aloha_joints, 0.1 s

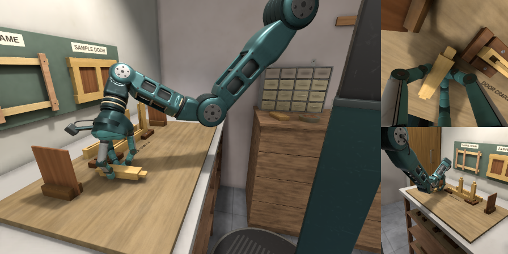R joints -48 33 86 38 -101 122, 356 402 860, 0 0 -100, 50 -87 0, 18, tips 0 -37 153, 6 4 151, -7 4 152. Torso joints 628. Base. Camera -72 597 1118, 61 -72 -32, -76 -65 -1
[-0.832, 0.575, 1.501, 0.670, -1.771, 2.126, 0.12, 0.000, -0.037, 0.153, 0.006, 0.004, 0.151, -0.007, 0.004, 0.152, 0.628, 0.000, 0.000, 0.000]

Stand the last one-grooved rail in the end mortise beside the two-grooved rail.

[-0.835, 0.593, 1.603, 0.666, -1.835, 2.171, 0.10, 0.000, -0.015, 0.145, -0.013, -0.008, 0.137, 0.014, -0.008, 0.136, 0.628, 0.000, 0.000, 0.000]
